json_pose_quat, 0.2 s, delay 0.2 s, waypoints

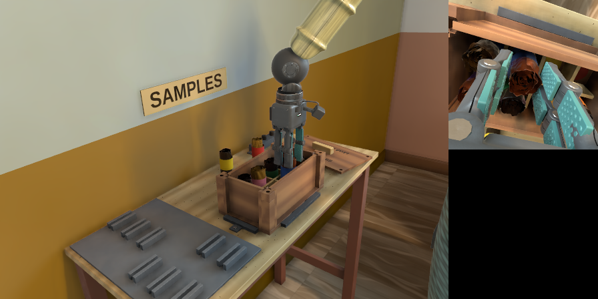R 581 -156 121, 0 1 -100, -4 100 1, 37. Camera 125 539 507, 65 -65 -40, -73 -68 -6
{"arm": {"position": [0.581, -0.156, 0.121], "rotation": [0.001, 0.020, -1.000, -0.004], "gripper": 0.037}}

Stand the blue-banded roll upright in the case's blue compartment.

{"arm": {"position": [0.580, -0.156, 0.108], "rotation": [0.001, 0.024, -1.000, -0.002], "gripper": 0.034}}
